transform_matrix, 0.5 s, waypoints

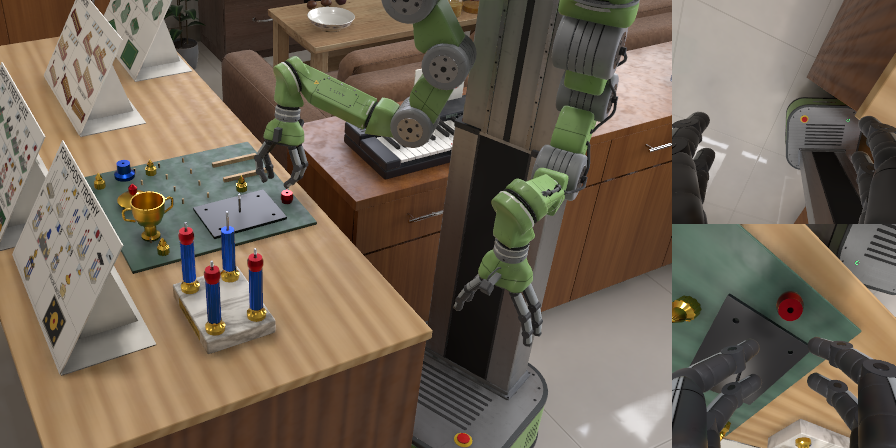R 231 -435 853, 26 7 -96, -28 96 0, 42, tips 18 -29 147, 18 29 147, -18 30 146, -18 -30 146. L 383 252 908, 0 0 -100, 0 -100 0, 126, tips 18 74 147, 18 -74 147, -18 -74 147, -18 74 147. Base. Camera 1532 731 1956, -65 -49 -58, -63 78 4
right matrix: -0.926 -0.277 0.256 0.231 -0.268 0.961 0.069 -0.435 -0.265 -0.005 -0.964 0.853; gripper: 0.042; thumb: 0.018 -0.029 0.147; index: 0.018 0.029 0.147; middle: -0.018 0.030 0.146; ring: -0.018 -0.030 0.146
left matrix: 1.000 0.000 -0.002 0.383 0.000 -1.000 0.000 0.252 -0.002 0.000 -1.000 0.908; gripper: 0.126; thumb: 0.018 0.074 0.147; index: 0.018 -0.074 0.147; middle: -0.018 -0.074 0.147; ring: -0.018 0.074 0.147
base: 0.000 0.000 0.000

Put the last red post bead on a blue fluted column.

right matrix: -0.923 -0.295 0.248 0.217 -0.285 0.956 0.075 -0.428 -0.259 -0.001 -0.966 0.848
left matrix: 1.000 0.000 -0.002 0.383 0.000 -1.000 -0.001 0.252 -0.002 0.001 -1.000 0.908
